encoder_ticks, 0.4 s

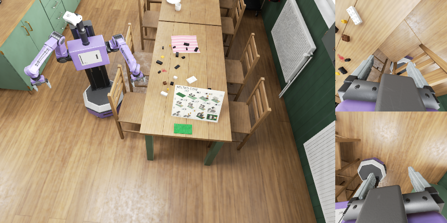R joints 164 -14 -44 105 48 -88 -22, 399 -431 958, 0 0 -100, 0 -100 0, 94. L joints 143 5 -8 64 24 -99 31, 581 349 938, -7 10 -99, 14 -98 -11, 94. Torso joints 551. Base. Camera 1845 95 2431, -50 22 -84, 35 94 4
3914,1887,1552,3247,2590,1052,1796,94,3679,2107,1962,2776,2325,926,2396,94,551,0,0,2048

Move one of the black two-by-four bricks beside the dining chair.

3915,1887,1552,3247,2590,1052,1796,94,3779,2217,1620,2967,2349,1112,2101,94,551,0,0,2048
